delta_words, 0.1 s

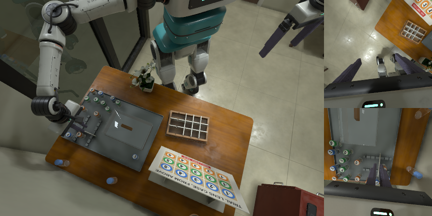R -360 750 200, 1 100 0, -43 0 -90, 12. L 424 472 423, 0 100 0, -93 0 -38, 128. Base. Camera 852, 1 93 37, 100 -1 0

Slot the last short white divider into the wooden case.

R left 16 down 19 near 1 ccw 3 tipleft 1 L right 0 B500500500
